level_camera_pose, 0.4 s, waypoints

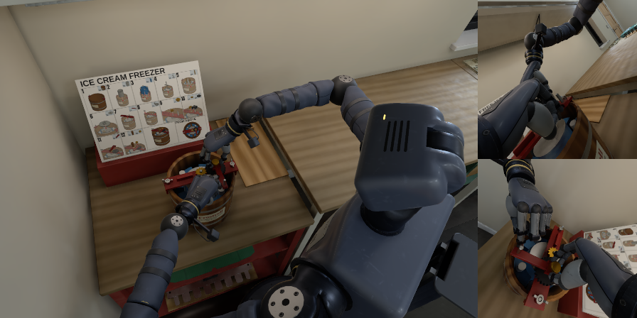R -25 813 633, 0 100 0, -96 0 -27, 21, tips 15 31 125, 25 66 126, 6 68 126, -10 40 66, -22 39 60. L -14 831 542, 31 74 59, -34 67 -66, 0, tips 21 -44 80, 17 -48 124, 6 -44 74, -10 -40 67, -22 -39 60. Base. Camera 1063, 5 78 62, 100 -6 0
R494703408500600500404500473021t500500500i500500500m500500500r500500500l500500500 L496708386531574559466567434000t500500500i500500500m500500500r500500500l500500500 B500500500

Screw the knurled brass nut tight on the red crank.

R495704408500600500400500502004t505535484i496477492m499477491r500500496l501501496 L497708386t501499500m500500501l499500501
